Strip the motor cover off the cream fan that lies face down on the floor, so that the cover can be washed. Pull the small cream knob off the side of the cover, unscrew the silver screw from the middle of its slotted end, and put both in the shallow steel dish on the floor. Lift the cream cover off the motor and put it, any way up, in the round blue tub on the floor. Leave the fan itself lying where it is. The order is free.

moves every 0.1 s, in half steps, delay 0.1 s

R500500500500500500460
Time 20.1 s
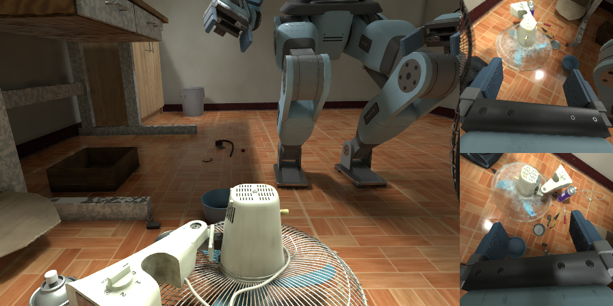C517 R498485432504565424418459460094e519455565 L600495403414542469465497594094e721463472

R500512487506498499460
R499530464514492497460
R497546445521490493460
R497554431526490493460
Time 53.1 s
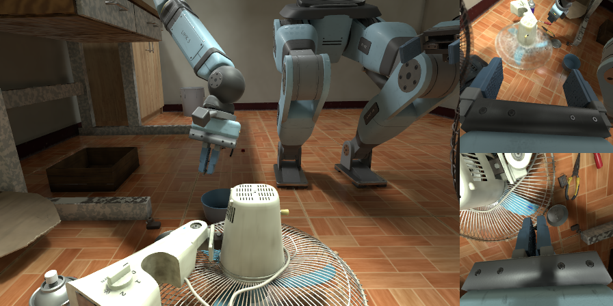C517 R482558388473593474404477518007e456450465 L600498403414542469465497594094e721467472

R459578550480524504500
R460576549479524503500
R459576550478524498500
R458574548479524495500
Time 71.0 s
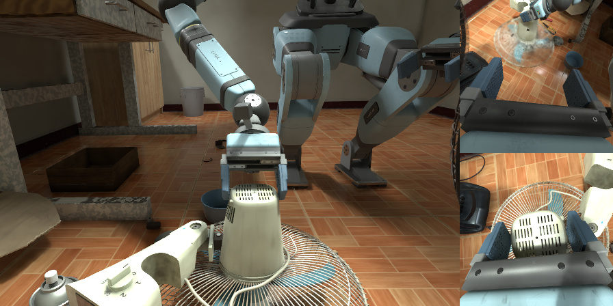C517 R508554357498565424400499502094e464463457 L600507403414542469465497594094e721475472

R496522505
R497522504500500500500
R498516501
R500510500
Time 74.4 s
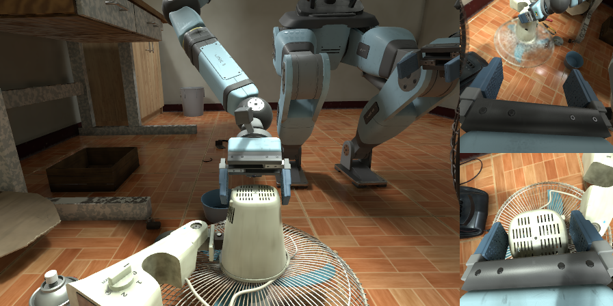C517 R508556356495564424400500506094e467465457 L600507403414542469465497594094e721475472

R500500500500500500460
R500500500500500500460
R501500502500500500460
R500500500500500500490
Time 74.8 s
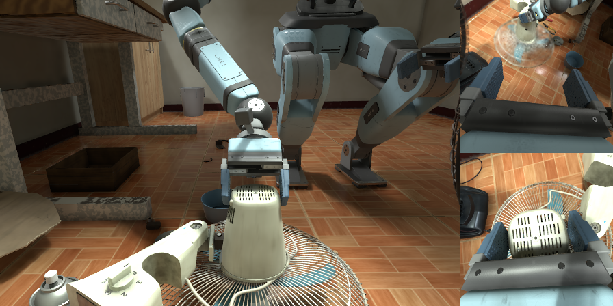C517 R508556356495564424400500507089e467465457 L600507403414542469465497594094e721475472

R500500500500500500490
R500500500500500500490
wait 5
R501494502500498500500
R499486503500496500500
R497480504500494500500
R498476505500494500500
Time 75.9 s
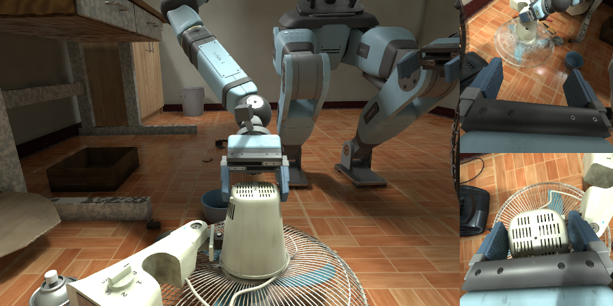C517 R508554357497565424400500504089e464463457 L600507403414542469465497594094e721475472

hold
R500494500500498500500
hold
hold
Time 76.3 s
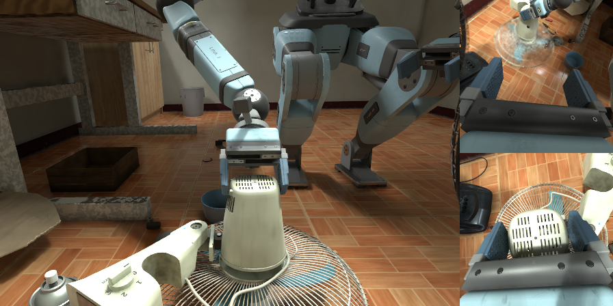C517 R508552357498565424400500502089e462461458 L600507403414542469465497594094e721475472

R500474500
R500448500
R500432500
R500424500
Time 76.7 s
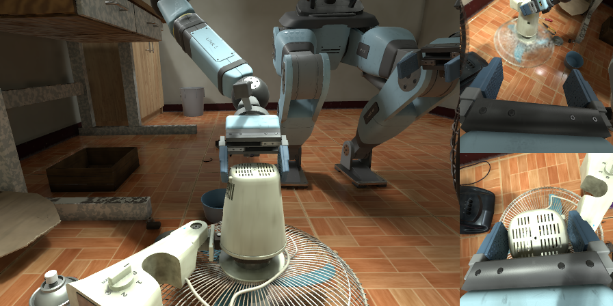C517 R508542357498565424400500502089e457456457 L600507403414542469465497594094e721475472

R499412498
R499404503
R497408520
R492418541
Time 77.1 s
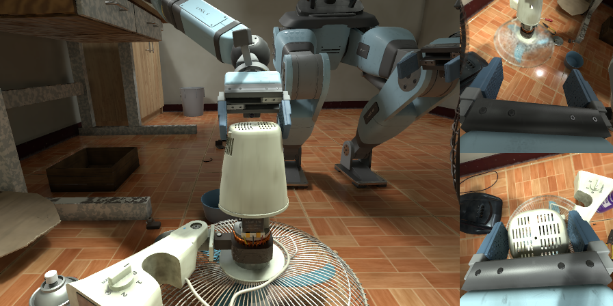C517 R507522359498565424400500502089e447446458 L600507403414542469465497594094e721475472

R488442566498498501500
R484468588
R481494599500500500500
R481514599500502500500
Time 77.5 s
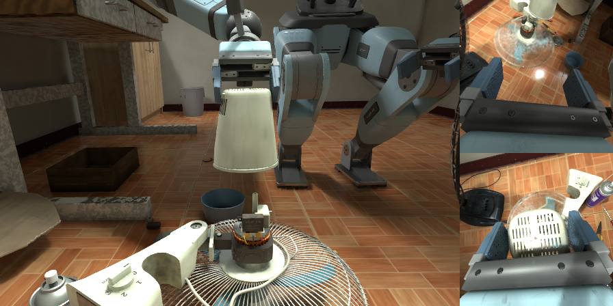C517 R504514377499564424400499501089e437437470 L600507403414542469465497594094e721475472

R482534596500504500500
R482548592500506500500
R482552589500506500500
R482552589500506500500
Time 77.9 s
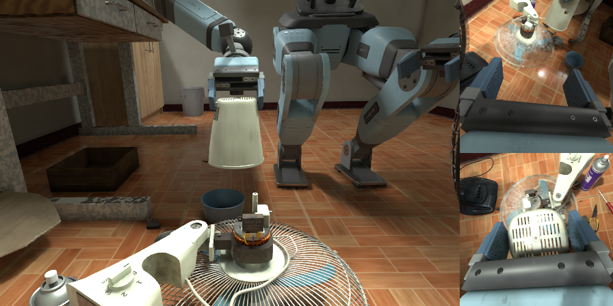C517 R500523398496564424400499505089e434437481 L600507403414542469465497594094e721475472

R482552589500506500500
R483552591502506499500
R483552591502506499500
R482552589500506500500e502508529
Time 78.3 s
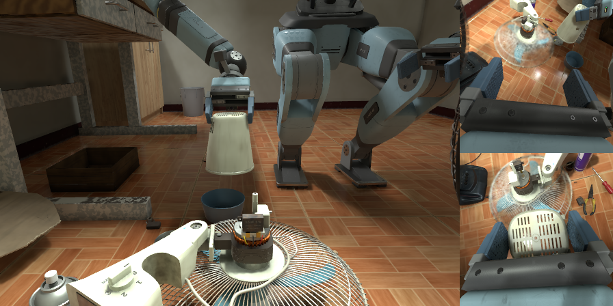C517 R496534418493565424400500510089e434439490 L600507403414542469465497594094e721475472

R482552589500506500500
R484552588500506500500
R484552588500506500500
R482554585500506500500
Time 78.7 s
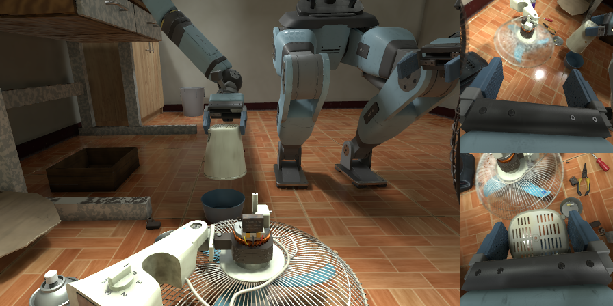C517 R493546438489564424401500514089e435442497 L600507403414542469465497594094e721475472

R485564569
R492572552500504500500
R494564531
R498550513
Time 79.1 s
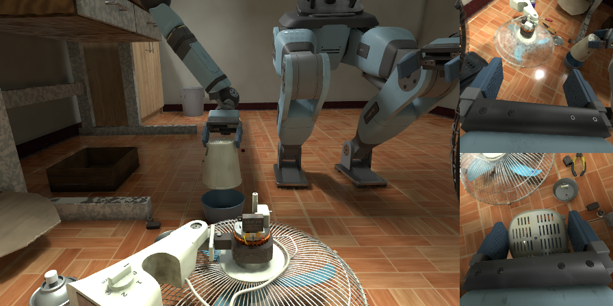C517 R490560449487564424401500517089e441449502 L600507403414542469465497594094e721475472

R499528503
hold
R500500500
hold
R500504500
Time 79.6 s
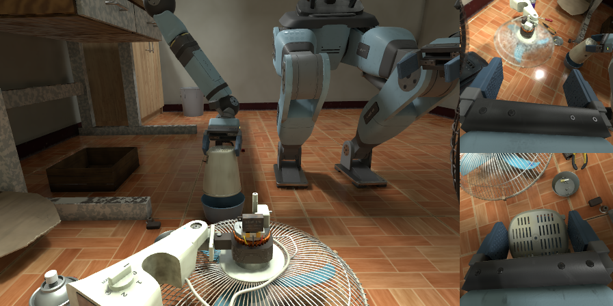C517 R490564450487564424401500517089e442452502 L600507403414542469465497594094e721475472

R500524500
R500544500
R501546502e525530491
R501538502
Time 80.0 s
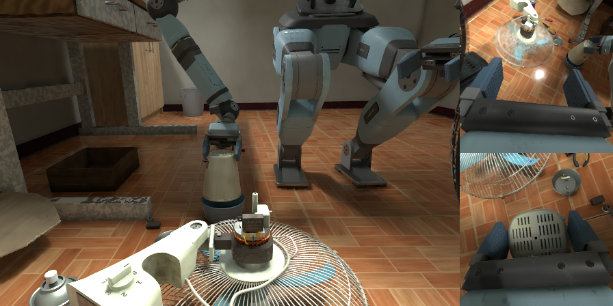C517 R490571450487564424401500517089e447457501 L600507403414542469465497594094e721475472

R502532499
R500530500
R500528500
R500522500
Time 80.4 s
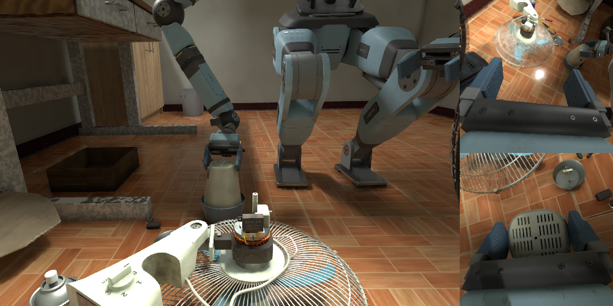C517 R490578450487564424401500517089e451461500 L600507403414542469465497594094e721475472

R500512500
hold
R500510500
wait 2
R500506500
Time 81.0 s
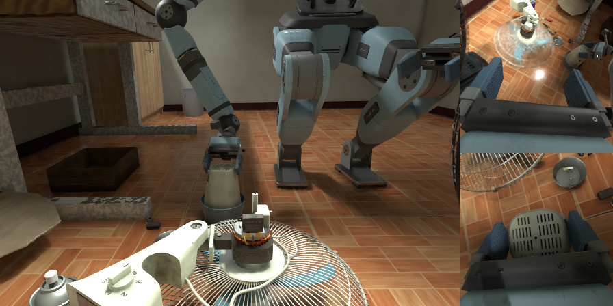C517 R490579450487564424401500517089e451462500 L600507403414542469465497594094e721475472

R500502500502500499510
hold
hold
hold
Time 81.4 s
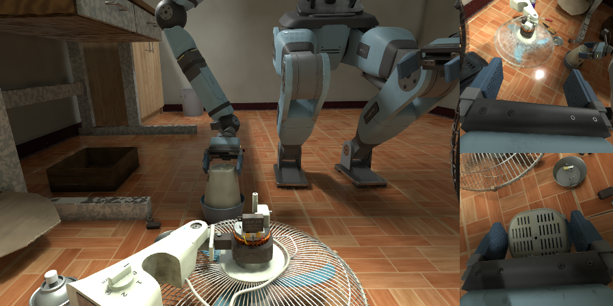C517 R491580450487564424401500517094e451462500 L600507403414542469465497594094e721475472

R498496501
R499478503
R500458504
R503444505
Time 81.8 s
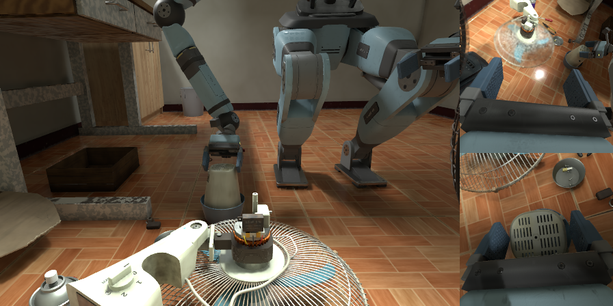C517 R490575450487564425401500517094e448459501 L600507403414542469465497594094e721475472

R500438504
R500428504
R501422506
R501432506
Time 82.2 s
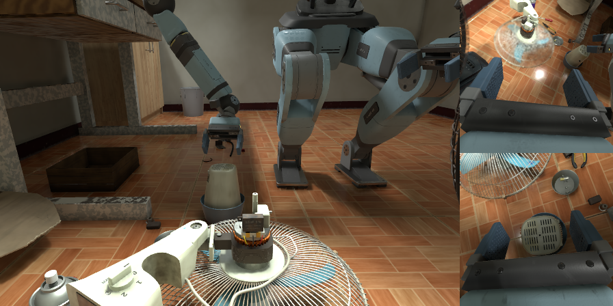C517 R491559452487565425401500517094e440448502 L600507403414542469465497594094e721475472

R500448504
R501472502
hold
hold
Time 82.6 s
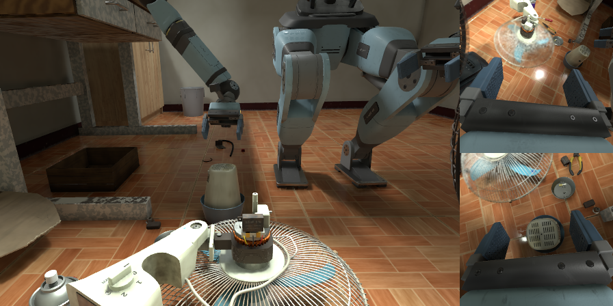C517 R491552452487564425401500517094e437444503 L600507403414542469465497594094e721475472

hold
R500500500
hold
hold
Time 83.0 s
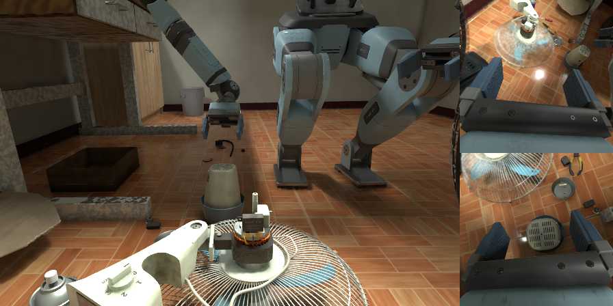C517 R491552452487564425401500517094e437444503 L600507403414542469465497594094e721475472

hold
hold
hold
hold
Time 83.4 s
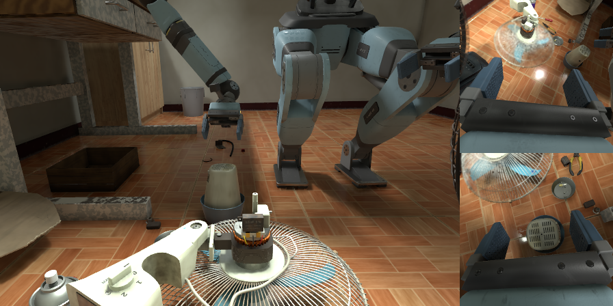C517 R491552452487564425401500517094e437444503 L600507403414542469465497594094e721475472

done
